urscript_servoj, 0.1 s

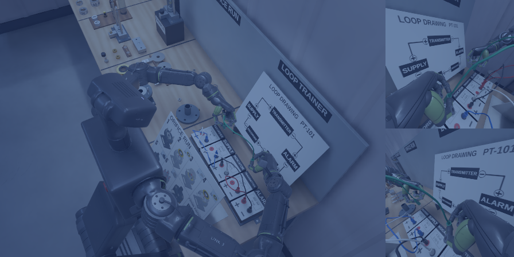R joints 76 61 -90 101 125 -33 6, 471 -130 177, -30 67 -68, 91 41 0, 2, tips 16 34 106, 18 58 108, 6 45 63, -10 43 56, -22 42 51. L joints 54 46 -59 99 101 -51 19, 462 62 174, -40 -60 -69, -84 54 2, 1, tips 14 -35 106, 20 -58 108, 7 -45 62, -10 -43 56, -22 -42 51. Torso joints 459. Base. Camera -23 -558 1294, 27 50 -82, 88 -48 -1
servoj([1.3225, 1.0651, -1.5637, 1.7697, 2.1783, -0.5817, 0.1085]) # right
rq_move(249) # right
set_thumb([0.016, 0.034, 0.106]) # right
set_index([0.018, 0.058, 0.108]) # right
set_middle([0.006, 0.045, 0.063]) # right
set_ring([-0.010, 0.043, 0.056]) # right
set_little([-0.022, 0.042, 0.051]) # right
servoj([0.9503, 0.8086, -1.0241, 1.7347, 1.7620, -0.8943, 0.3300]) # left
rq_move(251) # left
set_thumb([0.014, -0.035, 0.106]) # left
set_index([0.020, -0.058, 0.108]) # left
set_middle([0.007, -0.045, 0.062]) # left
set_ring([-0.010, -0.043, 0.056]) # left
set_little([-0.022, -0.042, 0.051]) # left
set_torso([0.459])
set_base([0.000, 0.000, 0.0000])

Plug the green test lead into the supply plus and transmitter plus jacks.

servoj([1.2429, 1.0523, -1.5816, 1.7581, 2.1906, -0.5175, 0.0275]) # right
rq_move(255) # right
set_thumb([0.018, 0.047, 0.099]) # right
set_index([0.020, 0.046, 0.101]) # right
set_middle([0.006, 0.045, 0.062]) # right
set_ring([-0.010, 0.042, 0.056]) # right
servoj([0.8810, 0.8005, -1.0441, 1.7305, 1.7471, -0.8483, 0.2693]) # left
rq_move(255) # left
set_thumb([0.019, -0.045, 0.101]) # left
set_index([0.021, -0.045, 0.100]) # left
set_ring([-0.010, -0.043, 0.055]) # left
